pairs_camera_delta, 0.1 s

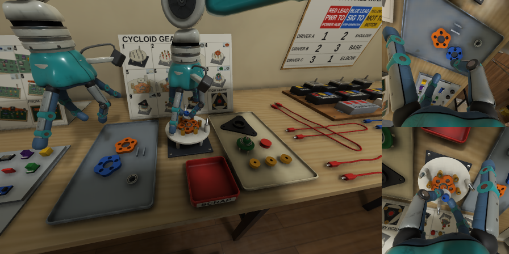R -12 -40 346, -1 78 62, -94 -23 27, 14, tips 0 -14 124, 83 0 119, 0 14 123, -82 0 119. L -215 -22 278, 0 79 62, 98 12 -15, 31, tips 0 22 123, 93 0 111, 0 -22 123, -96 0 109. Base. Head -10 38. Camera 285, 0 -79 -62

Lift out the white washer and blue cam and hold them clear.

R: position x=+0 y=+0 z=+0 grip=-14 thumb thumb_x=+0 thumb_y=+8 thumb_z=-4 index index_x=+2 index_y=+0 index_z=-1 middle middle_x=+0 middle_y=-9 middle_z=-4 ring ring_x=+1 ring_y=+0 ring_z=+1 | L: position x=+0 y=+0 z=+0 grip=+2 thumb thumb_x=+0 thumb_y=+3 thumb_z=+0 index index_x=+3 index_y=+0 index_z=-3 middle middle_x=+0 middle_y=-2 middle_z=+0 ring ring_x=+0 ring_y=+0 ring_z=+0 | base forward=+0 left=+0 turn_left=+0.0
